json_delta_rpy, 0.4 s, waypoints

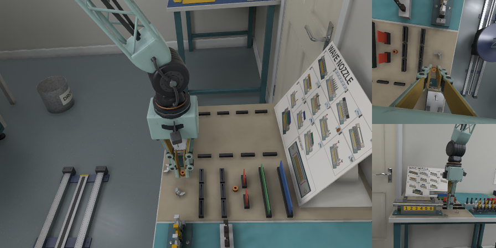R 770 252 50, 1 0 -100, -100 1 -1, 15. Camera 868 -335 766, -9 73 -67, 100 4 -9

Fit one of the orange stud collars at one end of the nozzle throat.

{"arm": {"position": {"x": -2.0, "y": 45.6, "z": 86.7}, "rotation": {"roll": -0.1, "pitch": 0.3, "yaw": 0.0}, "grip": 0.00}}
